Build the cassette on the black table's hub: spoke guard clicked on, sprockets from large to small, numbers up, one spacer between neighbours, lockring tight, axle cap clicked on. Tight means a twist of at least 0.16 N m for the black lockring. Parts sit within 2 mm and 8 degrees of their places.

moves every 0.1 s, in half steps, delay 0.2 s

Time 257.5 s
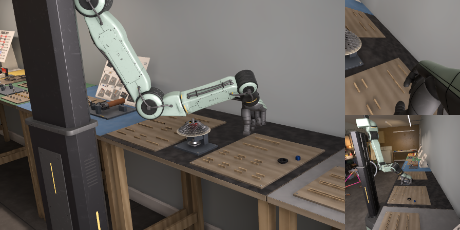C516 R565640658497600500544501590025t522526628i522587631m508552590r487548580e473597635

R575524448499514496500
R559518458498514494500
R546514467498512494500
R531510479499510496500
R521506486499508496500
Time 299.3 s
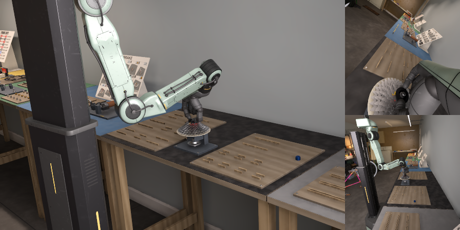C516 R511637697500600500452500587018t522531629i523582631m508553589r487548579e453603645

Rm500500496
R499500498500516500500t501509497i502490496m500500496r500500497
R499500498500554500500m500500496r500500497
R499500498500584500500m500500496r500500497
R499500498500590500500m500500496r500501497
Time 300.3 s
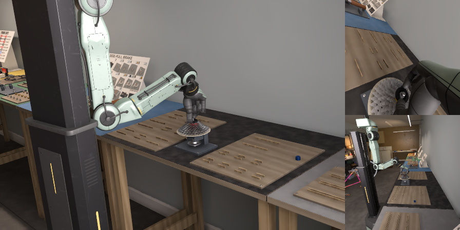C516 R511637697499600500539500592017t522531629i524582631m508553577r487549570e430605637

R500500500501560497500r500502499
R500500500502556499500
R500500500500556500500
R500500500499556498500
R498500501499556498500
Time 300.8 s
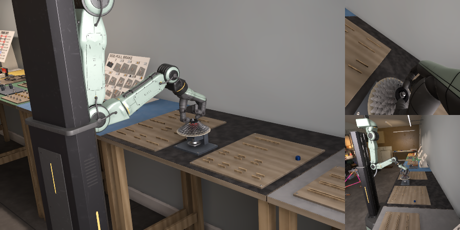C516 R511637697500600500580500560018t522531629i524582631m508554576r487551568e421604630

R500500500500556500500
R500500500500558500500
R501500502500562500500
R501500502500566500500
R501500502498570501500
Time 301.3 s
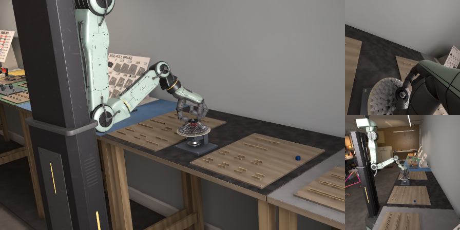C516 R510637697500600500600500504018t522531629i524582631m508554576r487552568e425604629

R501500502499578503500
R501500502501584502500
R501500502498560501500
hold
R500500500499504503500
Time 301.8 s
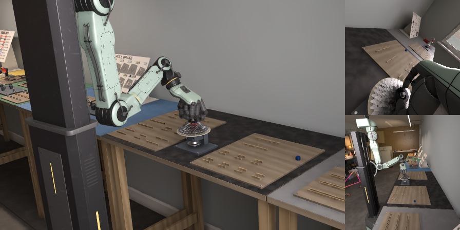C516 R510637697501600501578500438018t521531629i524582631m508554576r487552568e436605643

hold
Rt502508498i501491497
Rt500503499i500496499
Rt499500500i500501500
Rt500499500
R500500500i500502500
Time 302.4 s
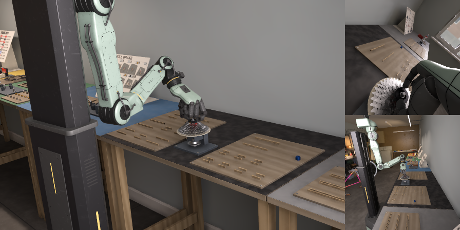C516 R510637697500600500575500434018t521531629i523582631m508554576r487552568e438605646

Rt500498500i500502500m500499502r500499502
R500500500500498500500i499501500m500499507r500498506
R502500499500468500500r500497508
R502500499500432500500t501500500m500500507r500498508
R499500498502418499500m500500507
R499498498502422499500r500500503
R499500498502428499500
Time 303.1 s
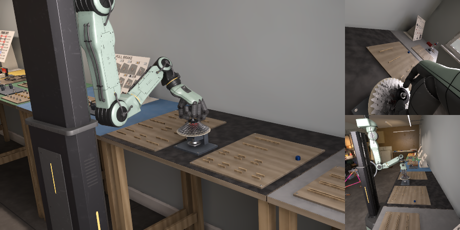C516 R511637697499600499589500455021t522528629i523584631m508553584r487548576e434605640

R500500500502434499500m500500501r500500501
R501500502501440497500
R500500500501442497500
R499500498502442499500
R500500500502444499500
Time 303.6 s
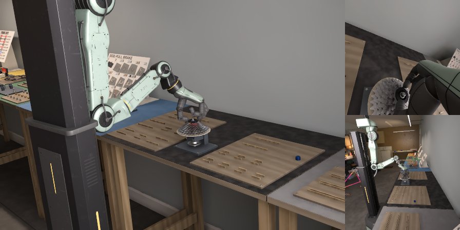C516 R511637697500600499598501520020t522529629i522584631m508552589r487548579e424604629

R503500501502444499500
R502500499503444501500
R500500500501444502500
R500500500500440500500
R500500500500438500500
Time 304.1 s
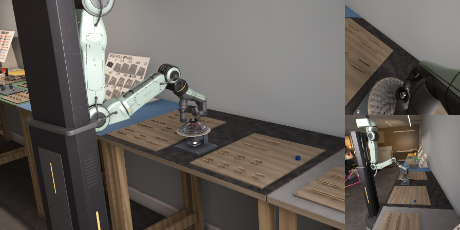C516 R511637697500600500573500568020t522529629i522584631m508552589r487548579e421604631

R502500499500436500500
R503500501501428502500
R503500501499420503500
R502500499499416503500
R500500500499408503500
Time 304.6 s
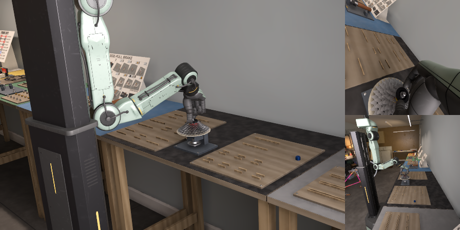C516 R511637697501600500520500598020t522529629i522584631m508552589r487548579e432605638

R500498500499418503500
R500498500499456503500
hold
hold
R500498500500500500500
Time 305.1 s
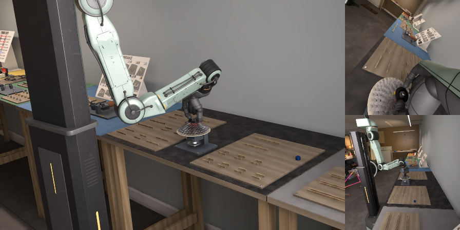C516 R511637697500600501452500588020t522529629i522584631m508552589r487548579e452603645

hold
hold
hold
Rt500501500i500498500
Rt500505500i501495500
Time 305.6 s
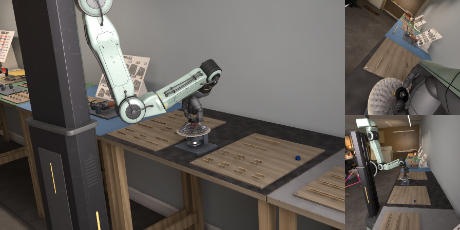C516 R511637697500600500451500587020t522529629i522584631m508552589r487548579e453603645

Ri501494500
Ri500499499
R500502500t500502499i501496498
Rt500505497i501493496m500500497r500500497
R500502500500502500500t501508497i502490496m500500496r500500496
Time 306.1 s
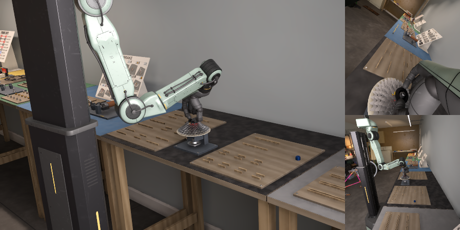C516 R511636697500600500452500587017t522531630i523582631m508552589r487548579e453603645

R500502500500534500500m500500496
R499502498500574500500i502490496m500500496r500500497
R499502498500590500500t500509497m500500496r500500497
R499502498500588500500i501490496m500500496r500500497
R499502498500584500500t501509497m500500496r500501497
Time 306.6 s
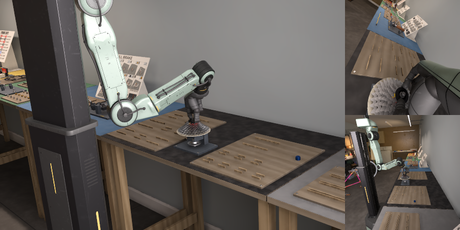C516 R511637697500600500486500599017t522530629i524581631m508553583r487548574e445604642

R500502500499576498500
R500502500499568498500m500500497r500501497
R499502498501564497500
R500502500501562497500m500501498r500501498
R500502500500558500500
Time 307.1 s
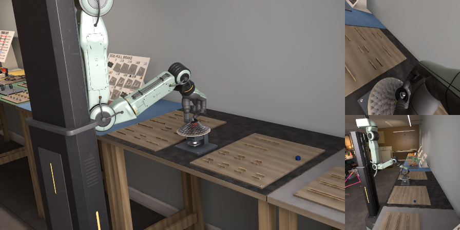C516 R511637697499600499555501583018t522530629i523581631m508553578r487550570e426605635

R500502500500556500500m500501499r500502499
R500502500499556498500
R500500500499556498500
R500500500500556500500
R500502500500556500500
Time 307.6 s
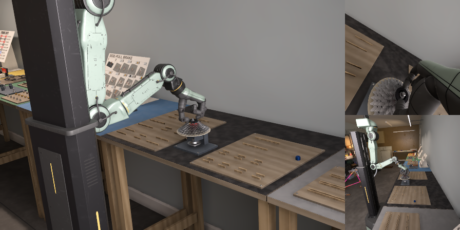C516 R511637697500600500591500542018t522530629i523581631m508554576r487552568e421604629

R500502500500560500500
R500502500500566500500
R500502500500568500500
R501502502498574501500
R501502502499584503500
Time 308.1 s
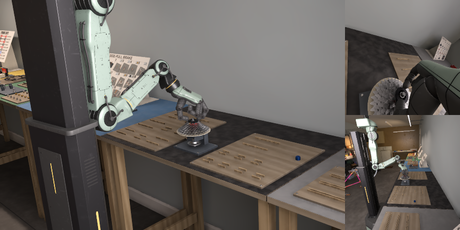C516 R510637697500600500599500484018t522530629i523581631m508554576r487552568e428605631

R501500502500574500500
R500500500498540501500
hold
hold
Rt502508497i501492497
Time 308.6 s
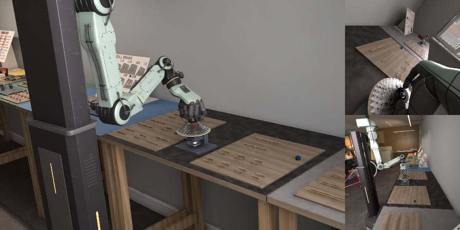C516 R510637697501600500575500434018t521530629i523581631m508554576r487552568e438605645

Rt500503499i500497499
Rt499500500i500501500
Rt499499500
Ri500501500
Rt500498500i500502500m500500501r500500501
R500500500500498500500t501499500m500499506r500498505
R501502502500470500500m500498509r500497508
R500502500500432500500m500499509r500497508
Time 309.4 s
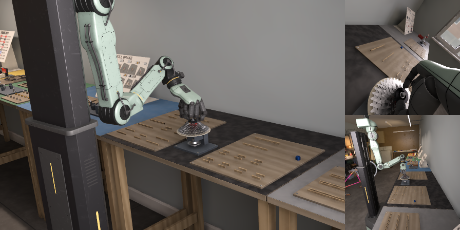C516 R510637697500600500575500434020t521529629i523583631m508554576r487552568e438605646

R499500498502418499500m500500507r500499506
R499498498502422499500
R500498500502428499500r500500502
R501500502502434499500m500500501
R501500502502438499500
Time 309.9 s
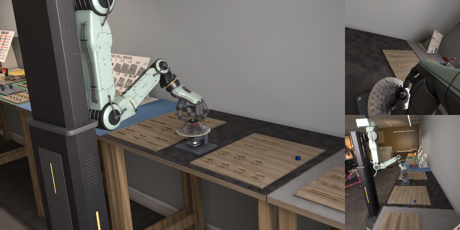C516 R510637697499600499599500483021t522528629i523584631m508552588r487549579e429605633

R502500499502442499500
R501498497501444497500
R499498498502444499500
R500500500502444499500
R503500501502444499500
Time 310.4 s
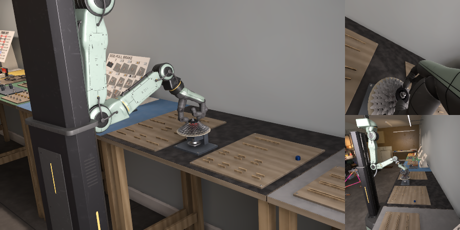C516 R511637697500600499591501541021t522528629i523584631m508552589r487548580e421604628

R503500501502444499500
R500500500500440500500
R500500500501436502500
R502500499501434502500
R502500499500430500500
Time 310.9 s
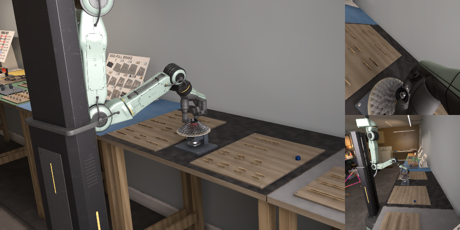C516 R511637697501600500556500583021t522528629i523584631m508552589r487548580e423605633

R501500502498422501500
R501500502499414503500
R500500500499408503500
R502500499499418503500
R502500499499456503500
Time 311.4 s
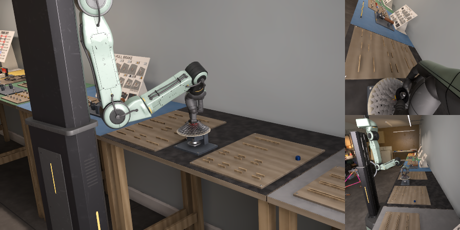C516 R511637697501600500496500600021t522528629i523584631m508552589r487548580e441605641

R500498500499488503500
hold
hold
Rt500503500i500497500
Rt500505500i500494500
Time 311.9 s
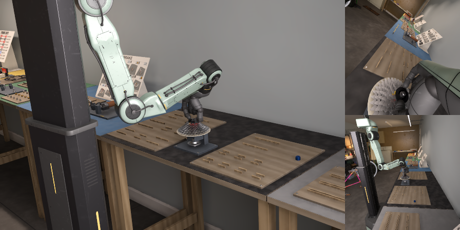C516 R511637697500600501451499587021t522528629i523584631m508552589r487548580e452603645

hold
Rt500499499i500498499
Rt501503498i501495497m500500499r500500499
Rt501507497i502492496m500500496r500500496
R500500500500516500500t501509497i502490496
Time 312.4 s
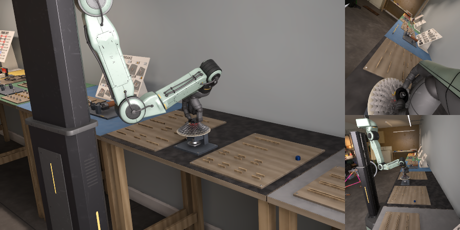C516 R511637697500600500452500588018t522530630i523582632m508552589r487548580e453603645

R499502498500554500500m500500496r500500496
R499502498500584500500m500500496r500500497
R499502498500590500500m500500496r500500497
R499502498499586498500m500500496r500501497
R499502498499578498500
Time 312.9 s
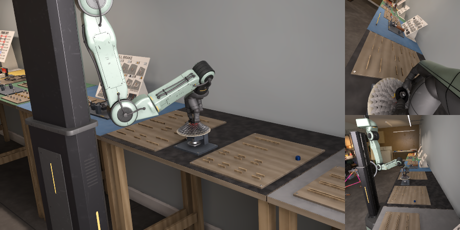C516 R511637697500600500486500599018t522530629i523582631m508552583r487548574e443605641

R499502498500570500500m500500496r500501497
R499500498502568499500
R500500500501564497500m500501497r500501497
R498500501499558498500
R500500500499556498500
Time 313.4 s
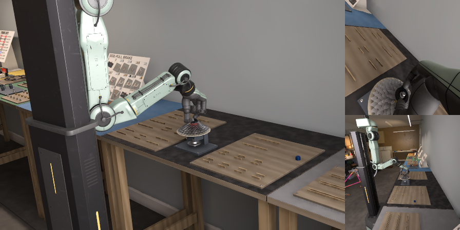C516 R511637697499600500556500583018t522530629i523582631m508553577r487550570e424605634

R500502500499556498500r500501499
R500500500500556500500
R500500500500556500500
R500502500500556500500
R500502500500558500500
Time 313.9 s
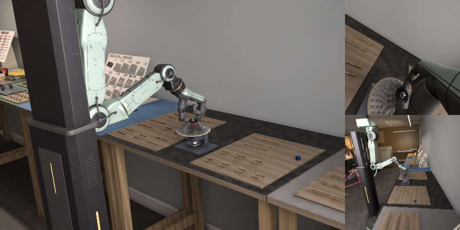C516 R511637697500600500591500542018t522530629i523581631m508553576r487551567e421604628

R500500500500562500500
R500502500500566500500
R501502502498570501500
R501502502499580503500
R501502502499584503500
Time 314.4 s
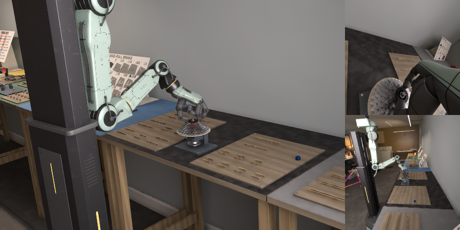C516 R510637697500600501599500485018t522530629i523581631m508553576r487551567e428605632

R501500502498558501500
R501500502498522501500
hold
R502500499501500502500
Rt502508497i501491496
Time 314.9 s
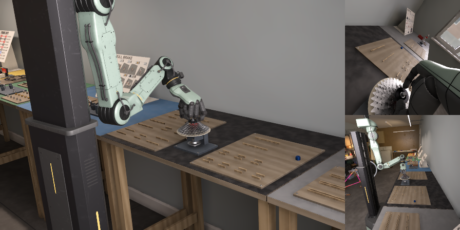C516 R510637697501600500575499434018t521530629i523582631m508553576r487551567e438605645

Rt500503499i500496499
Rt499500500i500501500
Rt500499500
Ri500502500
Rt500498500i500502500
R500500500500498500500
